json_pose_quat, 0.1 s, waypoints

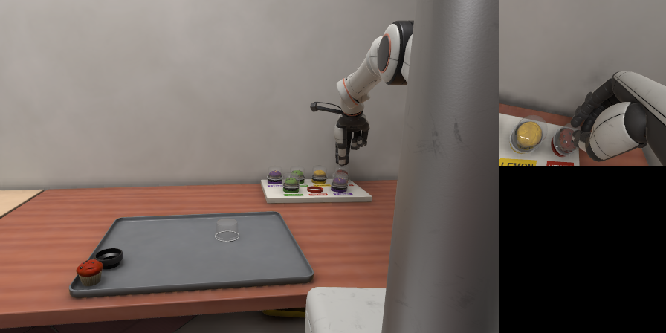R 962 -45 899, 11 -2 -99, 96 -27 11, 3, tips 21 57 175, 34 81 178, 9 81 177, -14 57 94, -30 56 85. Base. Camera -214 249 1143, 97 2 -22, 3 -100 0
{"arm": {"position": [0.962, -0.045, 0.899], "rotation": [0.043, 0.796, 0.602, 0.038], "gripper": 0.003, "thumb": [0.021, 0.057, 0.175], "index": [0.034, 0.081, 0.178], "middle": [0.009, 0.081, 0.177], "ring": [-0.014, 0.057, 0.094], "little": [-0.030, 0.056, 0.085]}, "base": [0.000, 0.000, 0.000]}

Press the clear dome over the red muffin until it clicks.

{"arm": {"position": [0.960, -0.046, 0.875], "rotation": [0.042, 0.798, 0.601, 0.032], "gripper": 0.013, "thumb": [0.021, 0.046, 0.178], "middle": [0.009, 0.082, 0.178], "ring": [-0.014, 0.057, 0.093], "little": [-0.030, 0.055, 0.084]}}
